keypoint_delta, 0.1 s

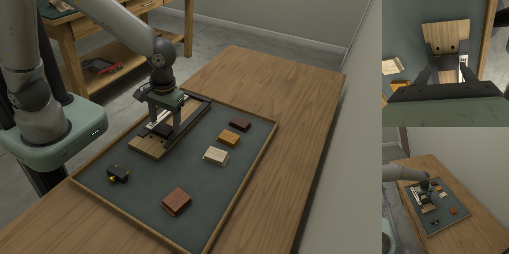R -65 515 614, 0 100 0, -85 0 52, 73. Camera 578, 2 65 76, 100 -3 0

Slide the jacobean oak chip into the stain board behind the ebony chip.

R540492510500500498502500501
